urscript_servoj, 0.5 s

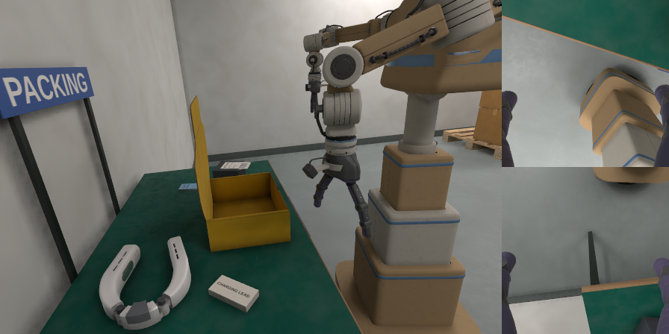R joints 88 45 -96 114 -83 -5 69, 347 -289 226, 1 0 -100, 1 100 0, 126, tips 0 -74 146, 0 74 147. L joints 80 53 -103 60 -69 6 -140, 399 509 146, -2 -1 -100, 51 -86 -1, 126, tips 0 75 146, 0 -74 147. Torso joints 654. Base. Camera 529 1058 475, 10 -93 -35, -99 -7 -8
servoj([1.5402, 0.7817, -1.6786, 1.9819, -1.4547, -0.0899, 1.2047]) # right
rq_move(0) # right
set_thumb([0.000, -0.074, 0.146]) # right
set_index([0.000, 0.074, 0.147]) # right
servoj([1.3884, 0.9230, -1.8035, 1.0445, -1.2028, 0.0974, -2.4504]) # left
rq_move(0) # left
set_thumb([0.000, 0.075, 0.146]) # left
set_index([0.000, -0.074, 0.147]) # left
set_torso([0.654])
set_base([0.000, 0.000, 0.0000])

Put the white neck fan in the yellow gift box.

servoj([1.5406, 0.7804, -1.6787, 1.9796, -1.4552, -0.0882, 1.2037]) # right
servoj([1.3467, 0.9324, -1.7988, 0.9142, -1.1588, 0.1338, -2.4152]) # left
